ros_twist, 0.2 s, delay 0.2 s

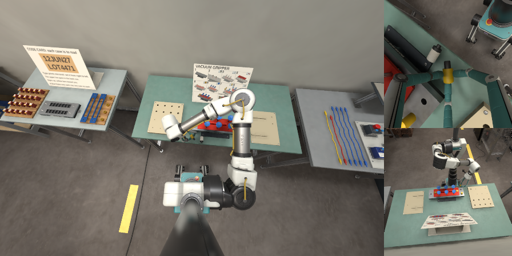R 387 8 59, 6 -39 -92, 0 92 -39, 19, tips 0 -17 199, 15 8 199, -12 7 199. Base. Camera 103 -1 954, 36 1 -93, 1 -100 0

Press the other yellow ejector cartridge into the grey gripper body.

twist: {linear: {x: 0.152, y: -0.069, z: 0.173}, angular: {x: 0.07, y: 0.02, z: 0.66}}
gripper: {position: 0.004}
thumb: {thumb_x: 0.000, thumb_y: 0.006, thumb_z: -0.005}
index: {index_x: -0.005, index_y: 0.000, index_z: 0.000}
middle: {middle_x: 0.000, middle_y: 0.000, middle_z: 0.000}
cmd_vel: {linear: {x: 0.000, y: 0.000}, angular: {z: 0.00}}
